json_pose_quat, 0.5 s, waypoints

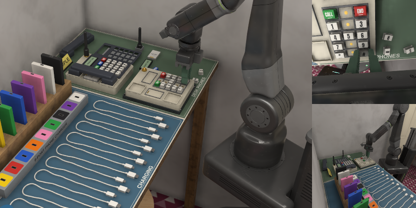R 379 -19 51, 0 0 -100, 38 -93 0, 18. Base. Camera -466 1027 1013, 53 -57 -63, -71 -70 3
{"arm": {"position": [0.379, -0.019, 0.051], "rotation": [0.001, 0.981, 0.193, 0.001], "gripper": 0.018}, "base": [0.000, 0.000, 0.000]}

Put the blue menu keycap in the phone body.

{"arm": {"position": [0.379, -0.019, 0.054], "gripper": 0.033}}
